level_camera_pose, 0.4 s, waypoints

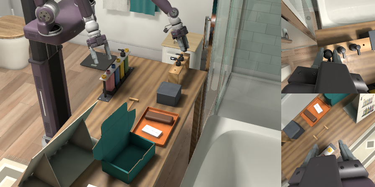R -203 1056 1694, 30 84 -46, -84 1 -54, 69. L 262 1158 1988, 35 88 -33, -68 0 -73, 30. Base. Camera 2145, 0 60 80, 100 0 0
R449764674530584454416501446069 L565789747535588467432500427030 B500500500

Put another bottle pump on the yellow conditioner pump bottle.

L562766746534589471432502426016
